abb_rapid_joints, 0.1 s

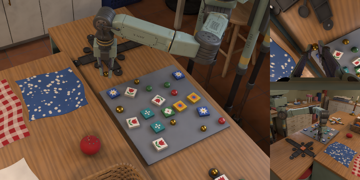R joints -30 102 81 88 78 100 76, 754 -139 71, 0 1 -100, -70 71 1, 19. Torso joints 553. Camera 1446 625 1054, -52 -45 -73, -70 72 5
MoveAbsJ [-30.4,102.0,80.8,88.2,78.2,99.7,75.5], vmax, fine, tool0;
g_MoveTo 19.2;
Set_torso [552.7];

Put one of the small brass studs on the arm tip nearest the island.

MoveAbsJ [-23.1,101.7,81.3,83.7,79.0,99.7,85.8], vmax, fine, tool0;
g_MoveTo 0.4;
